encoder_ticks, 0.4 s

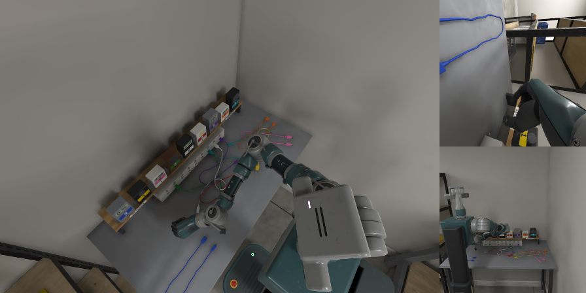R joints 67 25 -111 111 -8 -45 25, 474 121 109, 76 4 -65, -3 100 2, 18, tips 16 24 125, 15 70 126, 7 43 74, -10 40 66, -21 39 60. Torso joints 810. Base. Camera 173 202 1119, 34 -43 -83, -79 -62 0
2805,2328,789,3307,1955,1532,2329,18,16,24,125,15,70,126,7,43,74,-10,40,66,-21,39,60,810,0,0,2048

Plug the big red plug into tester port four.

2780,2353,801,3335,1938,1473,2342,18,15,24,125,15,70,126,7,44,74,-10,40,66,-21,39,60,810,0,0,2048
